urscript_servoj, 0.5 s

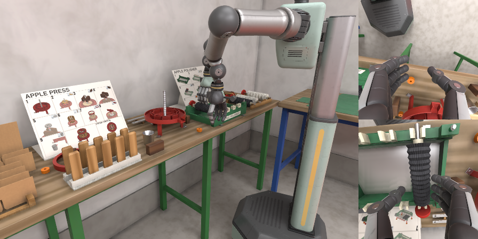R joints 93 4 -112 89 -68 3 104, 489 24 118, 0 0 -100, 33 94 0, 56, tips 0 -37 145, 23 36 146, 0 36 147, -23 36 147. L joints 98 60 -125 131 -66 -15 53, 355 284 103, 0 0 -100, 23 97 0, 40, tips 0 30 145, 23 -28 146, 0 -28 147, -23 -28 146. Torso joints 829. Base. Camera 41 1343 499, 41 -85 -34, -90 -43 -1
servoj([1.6316, 0.0749, -1.9592, 1.5577, -1.1873, 0.0607, 1.8201]) # right
rq_move(143) # right
set_thumb([0.000, -0.037, 0.145]) # right
set_index([0.023, 0.036, 0.146]) # right
set_middle([0.000, 0.036, 0.147]) # right
set_ring([-0.023, 0.036, 0.147]) # right
servoj([1.7061, 1.0434, -2.1778, 2.2791, -1.1474, -0.2575, 0.9257]) # left
rq_move(173) # left
set_thumb([0.000, 0.030, 0.145]) # left
set_index([0.023, -0.028, 0.146]) # left
set_middle([0.000, -0.028, 0.147]) # left
set_ring([-0.023, -0.028, 0.146]) # left
set_torso([0.829])
set_base([0.000, 0.000, 0.0000])

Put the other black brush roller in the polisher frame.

servoj([1.6893, 0.3445, -1.9708, 1.8697, -1.1960, 0.0008, 1.8403]) # right
rq_move(140) # right
set_thumb([0.000, -0.038, 0.145]) # right
set_index([0.023, 0.037, 0.147]) # right
set_middle([0.000, 0.037, 0.147]) # right
servoj([1.7028, 1.0429, -2.1791, 2.2761, -1.1441, -0.2598, 0.9227]) # left
set_index([0.023, -0.027, 0.147]) # left
set_middle([0.000, -0.029, 0.147]) # left
set_ring([-0.023, -0.028, 0.147]) # left
set_torso([0.831])
set_base([0.000, 0.000, -0.0003])
